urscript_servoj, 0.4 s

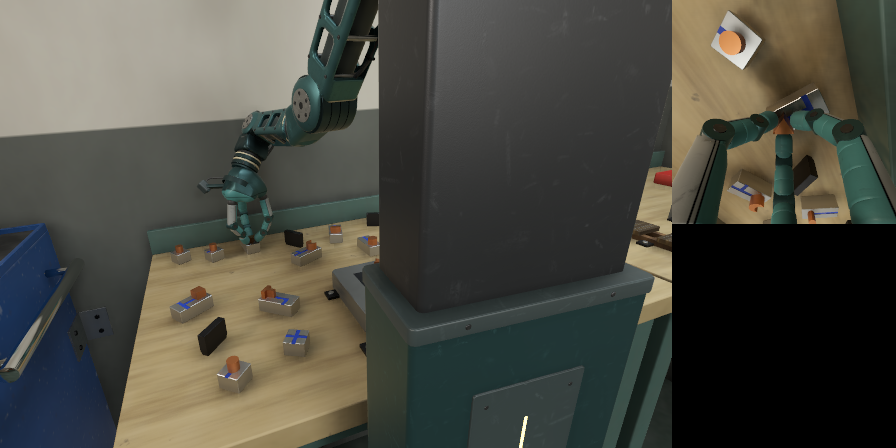R joints -21 28 57 37 -99 70, 452 213 40, 0 0 -100, 67 -74 0, 15, tips 0 -16 153, 14 8 152, -13 8 152. Torso joints 842. Base. Camera -381 223 366, 91 -23 -36, -27 -96 -5
servoj([-0.3666, 0.4866, 0.9889, 0.6504, -1.7255, 1.2243])
rq_move(229)
set_thumb([0.000, -0.016, 0.153])
set_index([0.014, 0.008, 0.152])
set_middle([-0.013, 0.008, 0.152])
set_torso([0.842])
set_base([0.000, 0.000, 0.0000])

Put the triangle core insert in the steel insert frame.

servoj([-0.3663, 0.4876, 0.9854, 0.6504, -1.7240, 1.2227])
rq_move(255)
set_thumb([0.000, -0.004, 0.149])
set_index([0.003, 0.002, 0.147])
set_middle([-0.002, 0.002, 0.148])
